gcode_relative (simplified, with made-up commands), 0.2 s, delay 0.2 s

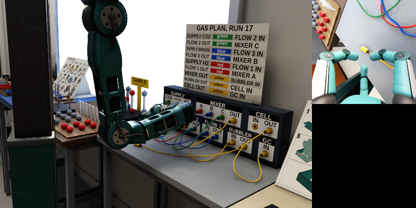R 278 240 61, -29 57 -77, 35 -69 -64, 31, tips 0 -23 137, 21 12 136, -20 12 136. Base. Camera -50 -882 456, 31 93 -22, 95 -31 3

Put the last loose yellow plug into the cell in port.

G91 G1 X-7.3 Y11.9 Z-17.0 A0.2 B-0.3 C1.3 S30.5
